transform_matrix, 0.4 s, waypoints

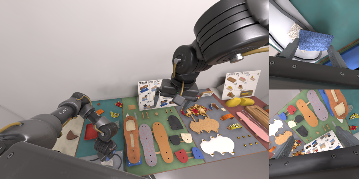R 378 -81 1286, 0 0 -100, 0 100 0, 110. L 215 206 854, -2 1 -100, 83 -55 -2, 77. Base. Camera 130 18 1603, 69 15 -71, 22 -98 0
right matrix: -1.000 0.000 -0.001 0.378 0.000 1.000 0.000 -0.081 0.001 0.000 -1.000 1.286; gripper: 0.110
left matrix: 0.552 0.834 -0.019 0.215 0.834 -0.552 0.012 0.206 -0.001 -0.023 -1.000 0.854; gripper: 0.077
base: 0.000 0.000 0.000

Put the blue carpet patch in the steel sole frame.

right matrix: -1.000 0.000 0.000 0.378 0.000 1.000 0.000 -0.080 0.000 0.000 -1.000 1.286
left matrix: 0.955 0.293 -0.052 0.136 0.296 -0.954 0.045 0.208 -0.036 -0.059 -0.998 0.848; gripper: 0.067
